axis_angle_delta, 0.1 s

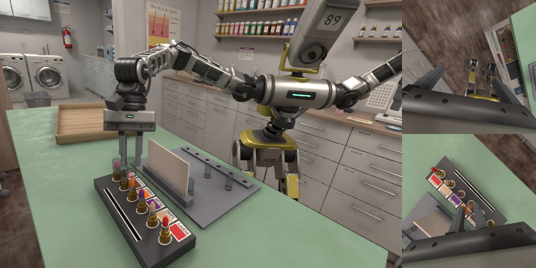R 450 -574 143, 29 3 -96, 10 -100 0, 21. L 337 222 305, 0 0 -100, 0 -100 0, 110. Base. Camera 883 -457 398, -92 9 -37, 6 99 9

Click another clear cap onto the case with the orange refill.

right position: 0.1 0.0 -1.2; gripper: 0.0
base: 0.0 0.0 0.0
